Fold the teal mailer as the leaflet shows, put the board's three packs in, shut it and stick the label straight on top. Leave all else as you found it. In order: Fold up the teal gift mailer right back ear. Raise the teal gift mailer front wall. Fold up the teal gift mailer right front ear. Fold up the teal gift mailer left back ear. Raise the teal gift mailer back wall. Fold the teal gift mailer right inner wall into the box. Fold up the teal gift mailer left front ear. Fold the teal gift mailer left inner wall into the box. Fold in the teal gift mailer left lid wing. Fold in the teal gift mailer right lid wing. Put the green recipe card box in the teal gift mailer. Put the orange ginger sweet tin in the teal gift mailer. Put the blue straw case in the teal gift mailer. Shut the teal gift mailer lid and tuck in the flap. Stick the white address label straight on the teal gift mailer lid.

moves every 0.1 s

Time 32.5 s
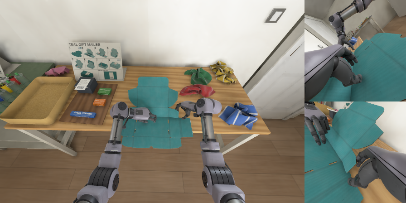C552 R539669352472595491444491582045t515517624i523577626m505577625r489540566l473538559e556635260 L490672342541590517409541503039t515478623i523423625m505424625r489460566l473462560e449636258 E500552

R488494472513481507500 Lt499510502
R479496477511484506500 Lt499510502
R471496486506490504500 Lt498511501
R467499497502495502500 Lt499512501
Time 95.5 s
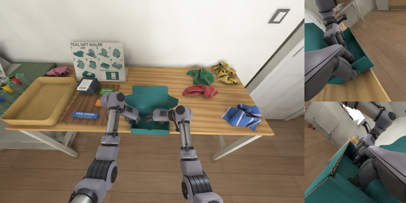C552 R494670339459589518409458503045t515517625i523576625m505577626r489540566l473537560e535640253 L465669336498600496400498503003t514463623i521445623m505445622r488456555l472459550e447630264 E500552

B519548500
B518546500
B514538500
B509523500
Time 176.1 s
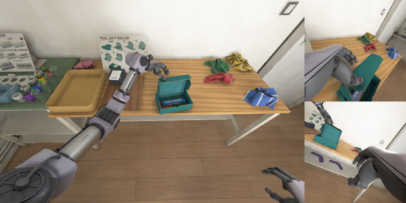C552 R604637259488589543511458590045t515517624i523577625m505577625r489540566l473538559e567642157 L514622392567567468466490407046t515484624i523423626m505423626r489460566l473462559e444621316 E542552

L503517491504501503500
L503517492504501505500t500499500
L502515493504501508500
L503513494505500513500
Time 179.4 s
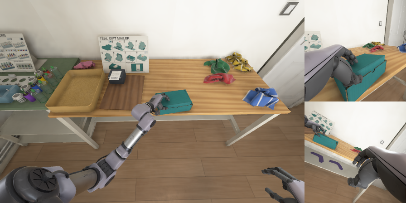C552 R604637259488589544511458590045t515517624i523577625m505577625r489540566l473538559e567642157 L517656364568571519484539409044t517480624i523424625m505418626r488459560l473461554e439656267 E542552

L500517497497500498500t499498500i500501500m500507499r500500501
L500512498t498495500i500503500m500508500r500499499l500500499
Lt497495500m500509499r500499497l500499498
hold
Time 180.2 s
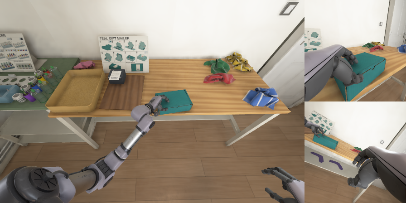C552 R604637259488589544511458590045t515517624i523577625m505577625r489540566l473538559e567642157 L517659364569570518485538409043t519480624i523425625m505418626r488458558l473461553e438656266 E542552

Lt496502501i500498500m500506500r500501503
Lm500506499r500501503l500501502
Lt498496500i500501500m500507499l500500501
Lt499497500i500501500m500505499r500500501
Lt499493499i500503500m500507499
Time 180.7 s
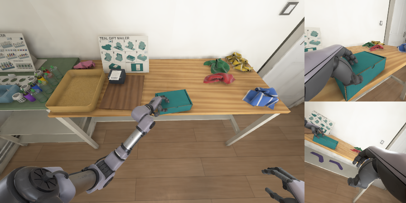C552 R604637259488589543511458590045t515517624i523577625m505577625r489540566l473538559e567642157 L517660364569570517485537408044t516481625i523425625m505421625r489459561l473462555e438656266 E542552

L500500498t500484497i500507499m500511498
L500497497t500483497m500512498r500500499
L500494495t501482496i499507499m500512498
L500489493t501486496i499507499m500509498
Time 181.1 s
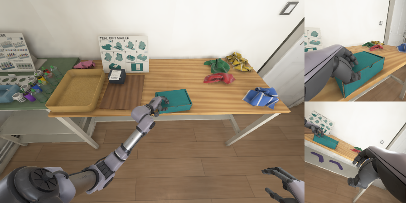C552 R604637259488589543511458590045t515517624i523577625m505577625r489540566l473538559e567642157 L517659362569571517485537408020t516467622i522432624m505432624r488459561l473461555e438657266 E542552

L499482491t501489497i499508499m500508499r500500499l500500499
L497475489t499513503i500496501m500496502r500501505l500501504
L496468490
L496463492r500501505l500501504
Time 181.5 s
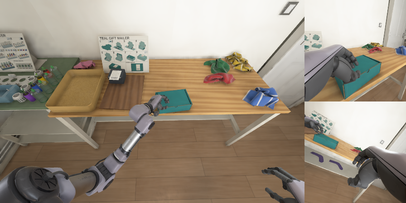C552 R604637259488589543511458590045t515517624i523577625m505577625r489540566l473538559e567642157 L516648358569571517485537408022t516470623i522433625m505433624r489460564l473462558e438657265 E542552

L498472496r500500502
hold
hold
hold
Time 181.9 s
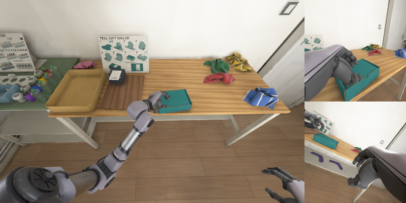C552 R604637259488589543511458590045t515517624i523577625m505577625r489540566l473538559e567642157 L516641357569571517485537408030t515475624i523430625m505431625r489460566l473463559e439656266 E542552

L500492500
L500485500
L500489501
hold
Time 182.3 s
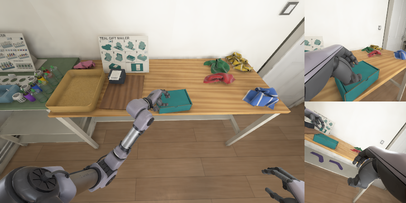C552 R604637259488589543511458590045t515517624i523577625m505577625r489540566l473538559e567642157 L516637357569571517485537408030t515475624i523430625m505431625r489460566l473463559e440656268 E542552

hold
B500500499
B496502493
B492505486
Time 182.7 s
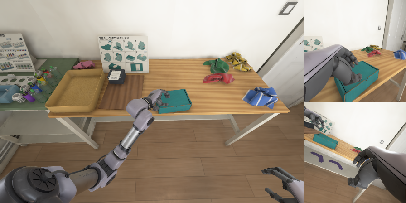C552 R604637259488589544511458590045t515517624i523577625m505577625r489540566l473538559e567642157 L516637357569570517485537408030t515475624i523430625m505431625r489460566l473463559e440656268 E542552

B491506485
hold
hold
hold
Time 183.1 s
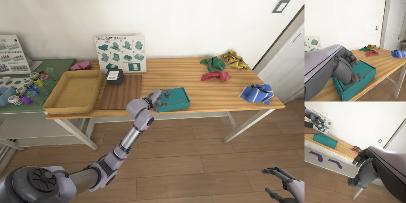C552 R604637259488589544511458590045t515517624i523577625m505577625r489540566l473538559e567642157 L516637357569571517485537408030t515475624i523430625m505431625r489460566l473463559e440656268 E542552

hold
hold
hold
L490501506502498501500
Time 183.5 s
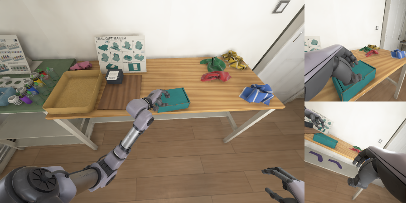C552 R604637259488589543511458590045t515517624i523577625m505577625r489540566l473538559e567642157 L516637357569571517485537408030t515475624i523430625m505431625r489460566l473463559e440656268 E542552

L477502513505496503500
L463503520507494505500
L454503525509492507500
L451504526510491507500
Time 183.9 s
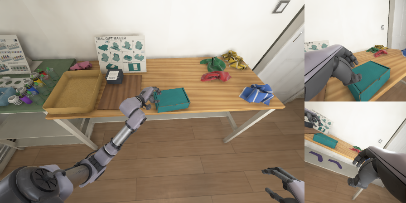C552 R604637259488589544511458590045t515517624i523577625m505577625r489540566l473538559e567642157 L501639366562573530490545411030t515475624i523430625m505431625r489460566l473463559e424654273 E542552

L451505527510490507500
L451505527510490507500
L451504528511491508500
L450504528511491508500
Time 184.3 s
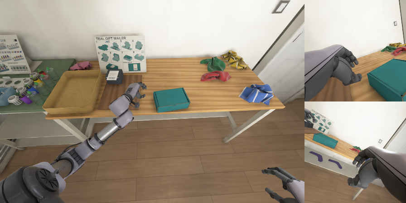C552 R604637259488589544511458590045t515517624i523577625m505577625r489540566l473538559e567642157 L478640378548573549496557418030t515475624i523430625m505431625r489460566l473463559e401646278 E542552

L451505528510491507500
L451506528510490507500
L450505528511490507500
L451505527511491506500
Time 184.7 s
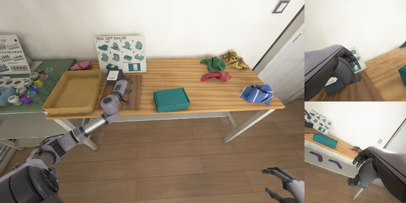C552 R604637259488589544511458590045t515517624i523577625m505577625r489540566l473538559e567642157 L456642391532569565500569428030t515475624i523430625m505431625r489460566l473463559e384632284 E542552

L451505528510491507500
L452505528510491507500
L451505529510491507500
L450505529510491507500
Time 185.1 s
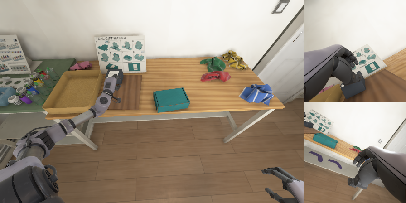C552 R604637259488589543511458590045t515517624i523577625m505577625r489540566l473538559e567642157 L433645404515560578500579439030t515475624i523430625m505431625r489460566l473463559e377622288 E542552

L453504527510491506500
L462504522508492505500
L474503515506495504500
L486502508503497502500
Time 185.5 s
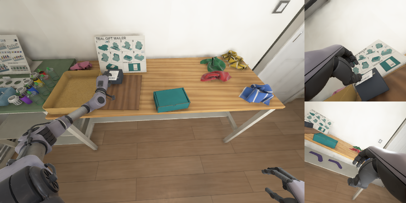C552 R604637259488589543511458590045t515517624i523577625m505577625r489540566l473538559e567642157 L416646414502551586500586449030t515475624i523430625m505431625r489460566l473463559e379621292 E542552

L496501502
L500501500
hold
L500501501i500501500m500501500
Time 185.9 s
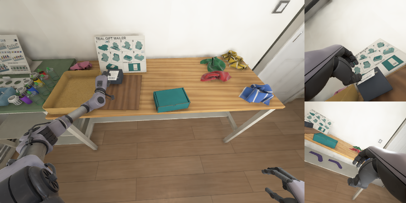C552 R604637259488589543511458590045t515517624i523577625m505577625r489540566l473538559e567642157 L415646414501550586500586450030t515475624i523430625m505431625r489460566l473463559e379622292 E542552

L500507504t500496500i500504500m500504500
L500514508
L500521512501500500500i500504500m500504500
L499526516t500497500i500504500m500504500
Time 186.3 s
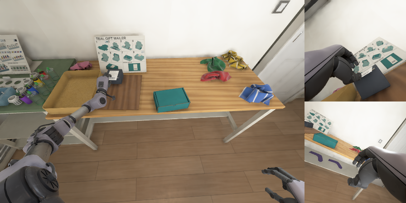C552 R604637259488589543511458590045t515517624i523577625m505577625r489540566l473538559e567642157 L415651418501550587500587450022t515472624i522434625m505435625r489460566l473463559e385625294 E542552

L499522517
L500512515499500500500t500498500
L499503512t500497499i500502499m500502499
L500501509t501486496i499507498m500507497r500500498l500500498
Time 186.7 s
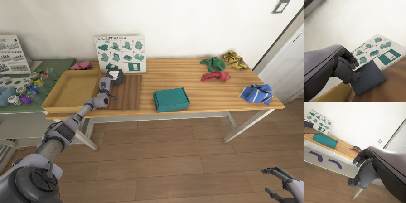C552 R604637259488589543511458590045t515517624i523577625m505577625r489540566l473538559e567642157 L415658424501550587500587450017t515469624i522438625m505438625r489460566l473463559e394627299 E542552

L500500505t500500501i500500501m500500501r500500501l500500501
Lt500496500i500501500m500502500r500500499l500499500
Lt501488496i499506498m500506498r500499498l500499498
Lt499504501i500498500m500498501r500500501l500500501
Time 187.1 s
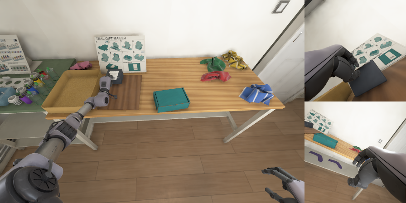C552 R604637259488589543511458590045t515517624i523577625m505577625r489540566l473538559e567642157 L415658426501550587500587450005t516461622i521441624m505442624r489460565l473462559e395627300 E542552

Lt499505502i500498501m500499501r500500501l500501501
Lt500504502
Lt501494498i500504499m500504498r500500498l500500498
Lt502484494i499509497m500509496r500500497
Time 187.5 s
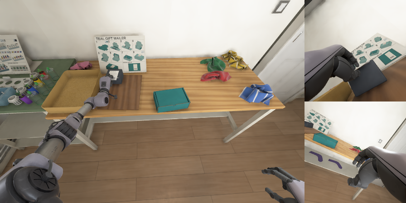C552 R604637259488589543511458590045t515517624i523577625m505577625r489540566l473538559e567642157 L414658426501550587500587450009t515464624i522439625m505441625r489460566l473463560e395627300 E542552

Lt501484494i499509497r500500497l500500497
Lt499507502i500496501m500498501r500500502l500500502
Lt500501501i500499501m500501500r500500502l500500501
Lt501494498i500503499m500504499r500499499l500499499
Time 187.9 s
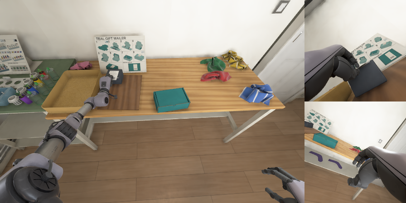C552 R604637259488589543511458590045t515517624i523577625m505577625r489540566l473538559e567642157 L415658426501550587500587450002t516460622i521442624m505443624r489460565l473463559e395627300 E542552

Lt501487495i499507498m500506498r500500497l500500497
L500500500m500506497r500500497
Li500506498m500508497r500500497l500500498
Lt501489496l500500498
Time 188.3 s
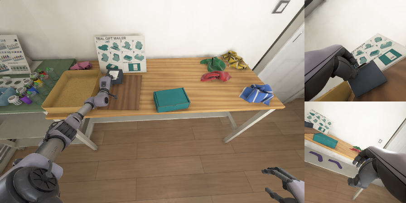C552 R604637259488589543511458590045t515517624i523577625m505577625r489540566l473538559e567642157 L415657426501550587500587450000t516457622i521444624m505444624r489460561l473462556e395627300 E542552

Li499506498r500500497l500500498
Lr500499497l500499498
Lm500508496l500499498
Lr500499498l500499498
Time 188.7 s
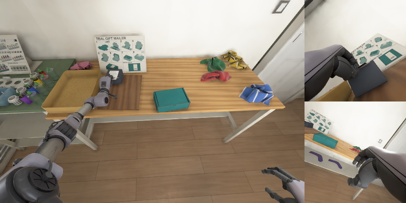C552 R604637259488589543511458590045t515517624i523577625m505577625r489540566l473538559e567642157 L415657426501550587500587450000t515457622i521444624m505444624r488458558l473461553e395627300 E542552

Lr500499498l500499498
hold
hold
L500501498
L500501495
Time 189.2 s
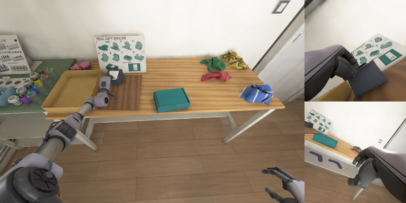C552 R604637259488589544511458590045t515517624i523577625m505577625r489540566l473538559e567642157 L415657426501550587500587450000t515457622i521444624m505444624r488458556l472461551e394627300 E542552

L500500492t502489496i499507498m500509496r500499500l500499500
L500499489
L500497485
L500493485t502488496i499509497m500510496
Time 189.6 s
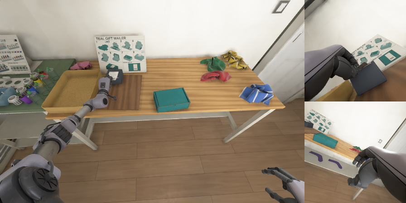C552 R604637259488589543511458590045t515517624i523577625m505577625r489540566l473538559e567642157 L415656421501550587500587450000t516456622i521444625m505445624r488457556l472460551e390627296 E542552

L500486484t502488495
L500480483i499509496
L504473483t501489495
L511470483501500500500
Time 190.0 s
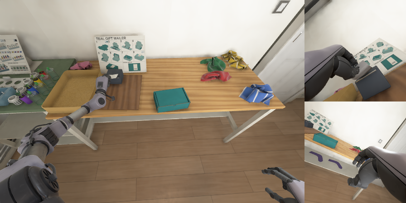C552 R604637259488589543511458590045t515517624i523577625m505577625r489540566l473538559e567642157 L415648414501550586500586450000t516456622i521445624m505447624r488457556l472460551e380623292 E542552

L529476482502499500500
L547485481502497500500
L559489480503497500500
L561489481503497501500
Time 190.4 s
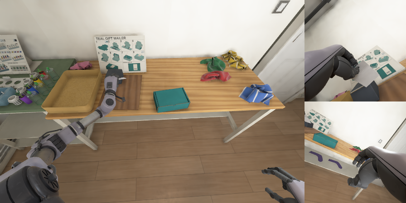C552 R604637259488589543511458590045t515517624i523577625m505577625r489540566l473538559e567642157 L433640406498548588501588452000t516456622i521445624m505447624r488457556l472460551e386631288 E542552

L559491483503497501500
L558493484503498500500
L556496486503498500500
L556499488503498500500
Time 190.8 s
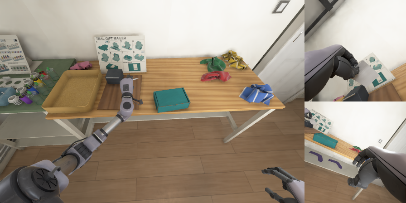C552 R604637259488589543511458590045t515517624i523577625m505577625r489540566l473538559e567642157 L461636398493544590503590456000t516456622i521445624m505447624r488457556l472460551e410647283 E542552

L555500489502498500500
L555500488502498500500
L555500488502498500500
L553501489502498500500
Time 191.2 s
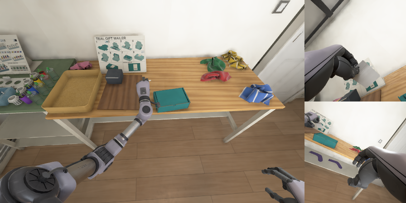C552 R604637259488589543511458590045t515517624i523577625m505577625r489540566l473538559e567642157 L486636393489541591504591460000t516456622i521445624m505447624r488457556l472460551e435652280 E542552

L554500489502498500500
L553500489502499500500
L555500488502499500500
L553500489502498500500
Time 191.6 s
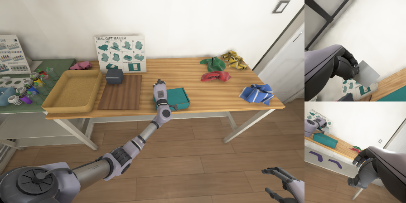C552 R604637259488589543511458590045t515517624i523577625m505577625r489540566l473538559e567642157 L509636388486538592506593463000t516456622i521445624m505447624r488457556l472460551e457649278 E542552

L553500489502498500500
L553500489502498500500
L543500491502498500500
L531500494
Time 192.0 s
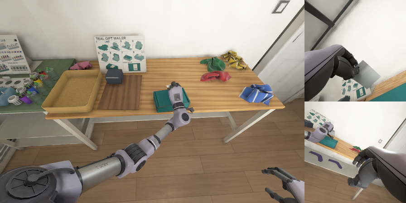C552 R604637259488589543511458590045t515517624i523577625m505577625r489540566l473538559e567642157 L528636384483534592506594466000t516456622i521445624m505447624r488457556l472460551e474640280 E542552

L515501497
L504500499
hold
hold
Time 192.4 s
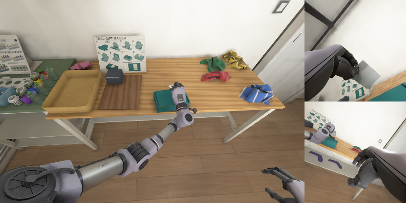C552 R604637259488589543511458590045t515517624i523577625m505577625r489540566l473538559e567642157 L532636383483534592507594466000t516456622i521445624m505447624r488457556l472460551e478638281 E542552

L500503498500500503500
L501506495499500506500
L503510492498501508500
L504511491498501509500
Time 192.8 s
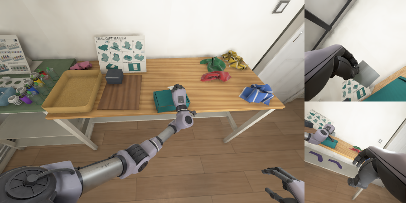C552 R604637259488589543511458590045t515517624i523577625m505577625r489540566l473538559e567642157 L533639381481535592497593464000t516456622i521445624m505447624r488457556l472460551e477639279 E542552

L503510492499500509500
L502507494499500507500
hold
L500501499
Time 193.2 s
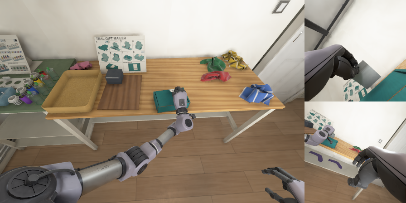C552 R604637259488589543511458590045t515517624i523577625m505577625r489540566l473538559e567642157 L533641379478534591490592463000t516456622i521445624m505447624r488457556l472460551e476640277 E542552

L500500500
hold
hold
L500503500
L500506500t500489496
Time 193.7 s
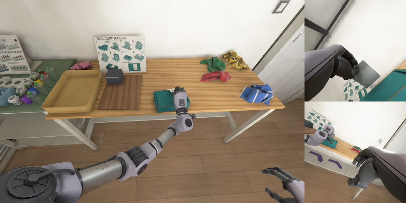C552 R604637259488589543511458590045t515517624i523577625m505577625r489540566l473538559e567642157 L533642379478534591490592463000t516456622i521445624m505447624r488457556l472460551e476640277 E542552

L500508500
L501510500
L501511497
L501512493
